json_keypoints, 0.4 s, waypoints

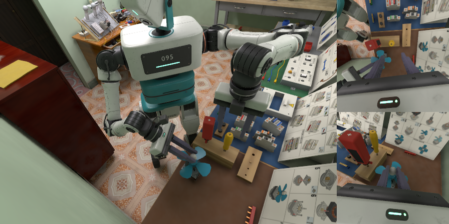R 468 4 145, 37 67 -64, 88 -48 0, 25. L 474 133 280, 0 1 -100, 66 75 0, 62. Base. Camera 757 -95 759, -66 7 -75, 22 97 -10
{"right": {"points": [423.9, -77.3, 222.4, 448.0, 14.4, 145.4, 487.7, -7.3, 145.2]}, "left": {"points": [473.8, 132.5, 399.6, 500.6, 164.0, 279.8, 446.5, 102.6, 279.5]}, "base": [0.0, 0.0, 0.000]}

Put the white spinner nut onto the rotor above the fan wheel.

{"right": {"points": [422.7, -77.1, 221.2, 457.8, 8.5, 144.2, 475.4, -1.1, 144.2]}, "left": {"points": [473.9, 132.6, 399.7, 500.7, 164.1, 279.8, 446.6, 102.7, 279.5]}, "base": [-0.1, 0.0, 0.000]}
